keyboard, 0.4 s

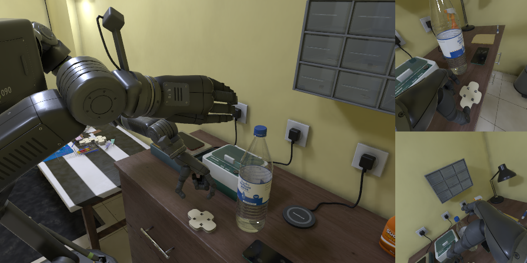R 3 170 496, 18 46 87, 98 -12 -14, 96, tips 15 -12 123, 21 106 124, 4 106 125, -13 107 122, -28 104 102. L -4 535 649, -2 91 -42, -100 0 3, 40, tips 15 -9 116, 15 -85 118, 6 -43 74, -10 -40 66, -22 -39 60. Camera 606, 0 44 90, 100 0 0

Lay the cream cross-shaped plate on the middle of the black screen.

L> d12 f23 s19 z2
